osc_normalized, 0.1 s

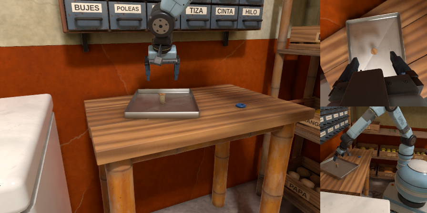R 669 569 122, 50 0 -87, 0 -100 0, 94. Camera -158 596 267, 95 -2 -31, -3 -100 -2

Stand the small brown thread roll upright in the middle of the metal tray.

[0.002, -0.001, 0.007, 0.000, 0.000, 0.000, -1.00]
